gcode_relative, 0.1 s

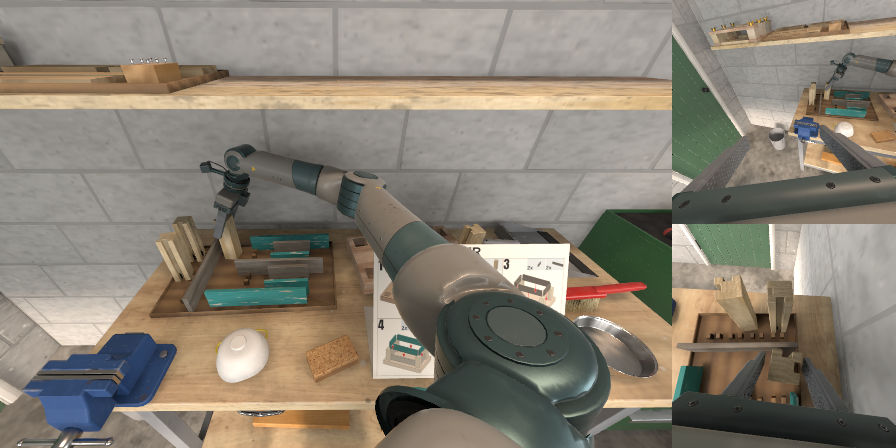R 825 -326 1008, 36 25 -90, 58 -82 0, 68. L 332 329 1397, 76 -34 -55, -42 -91 -2, 128. Base. Head -49 35. Camera 113 -65 1490, 54 -62 -57, -75 -66 0

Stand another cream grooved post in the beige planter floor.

T1 G91 G1 X0.5 Y0.0 Z-0.1 A0.0 B0.0 C0.0 S28.7
